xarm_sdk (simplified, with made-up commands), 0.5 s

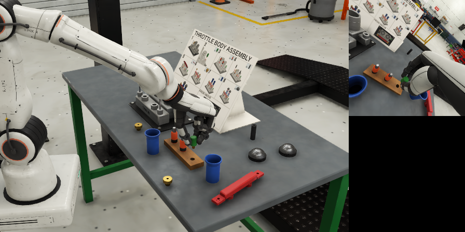R 569 34 94, 4 1 -100, 90 42 4, 12, tips 22 47 177, 34 81 178, 9 80 178, -14 60 80, -31 59 73. Base. Camera 401 -1045 764, 9 87 -48, 99 -10 0
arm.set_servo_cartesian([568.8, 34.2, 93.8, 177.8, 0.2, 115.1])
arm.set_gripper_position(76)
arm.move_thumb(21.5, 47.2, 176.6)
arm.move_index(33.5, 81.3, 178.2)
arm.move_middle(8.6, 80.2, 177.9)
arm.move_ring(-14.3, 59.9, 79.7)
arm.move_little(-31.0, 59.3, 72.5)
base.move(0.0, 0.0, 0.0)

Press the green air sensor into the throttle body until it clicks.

arm.set_servo_cartesian([598.3, 131.9, 143.3, 178.5, -0.1, 118.6])
arm.set_gripper_position(0)
arm.move_thumb(21.5, 59.7, 173.6)
arm.move_index(32.5, 74.8, 176.2)
arm.move_middle(8.6, 75.2, 175.9)
arm.move_ring(-14.4, 60.9, 79.4)
arm.move_little(-30.3, 59.0, 73.0)
base.move(0.1, 0.1, 0.0)
